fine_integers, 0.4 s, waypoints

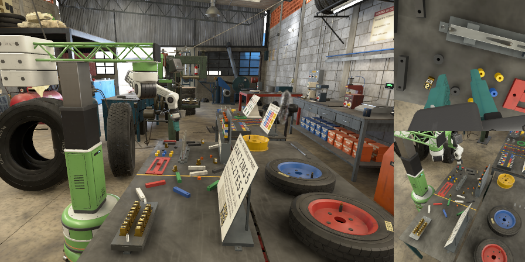R 472 279 172, 14 6 -99, 41 -91 0, 32. Base. Camera 703 -1382 588, -5 97 -25, 100 5 1
47213,27873,17162,-30323,-6558,-2329,3211,0,0,0

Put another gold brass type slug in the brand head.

40306,32928,10034,-26081,-17137,-468,3211,-7,13,2
